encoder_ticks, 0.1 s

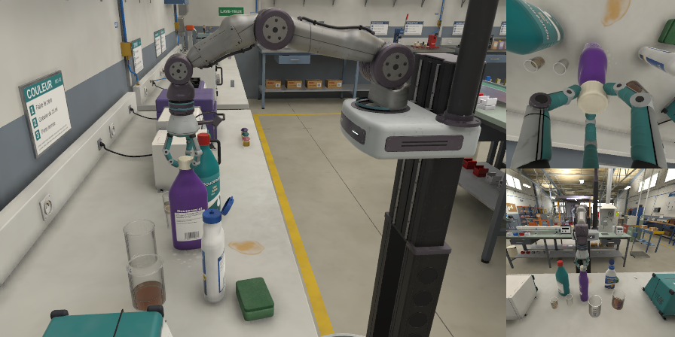R joints -3 68 53 60 -74, 554 30 1142, 0 0 -100, 22 98 0, 32, tips 0 -21 121, 22 13 121, -19 11 121. Torso joints 921. Camera 459 938 1504, -8 -92 -39, -100 8 1
2010,2819,2646,2728,1204,32,0,-21,121,22,13,121,-19,11,121,921

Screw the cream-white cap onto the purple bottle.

2009,2826,2645,2727,1529,17,0,4,108,-13,-7,96,11,-6,99,921
